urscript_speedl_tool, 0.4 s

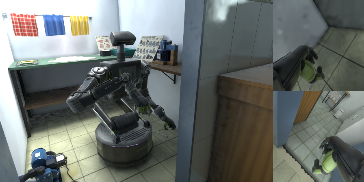R 22 419 826, 0 100 -1, 74 -1 -68, 23, tips 17 21 106, 17 73 107, 6 44 74, -10 40 66, -21 39 60. L 279 826 1311, 0 100 1, -100 0 -7, 14, tips 17 -27 106, 17 -68 108, 6 -43 74, -10 -40 66, -22 -39 59. Base. Camera 1027, -1 32 95, 100 3 0

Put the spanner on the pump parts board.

speedl(in_tool([0.000, 0.000, 0.000, 0.00, 0.00, 0.00]), a=5) # right
rq_move(192) # right
set_thumb([0.000, 0.000, 0.000]) # right
set_index([0.000, 0.000, 0.000]) # right
set_middle([0.000, 0.000, 0.000]) # right
set_ring([0.000, 0.000, 0.000]) # right
set_little([0.000, 0.000, 0.000]) # right
speedl(in_tool([-0.027, -0.002, 0.009, 0.00, 0.00, -0.07]), a=5) # left
rq_move(217) # left
set_thumb([0.000, 0.000, 0.000]) # left
set_index([0.000, 0.000, 0.000]) # left
set_middle([0.000, 0.000, 0.000]) # left
set_ring([0.000, 0.000, 0.000]) # left
set_little([0.000, 0.000, 0.000]) # left
set_base([0.000, 0.000, 0.000])
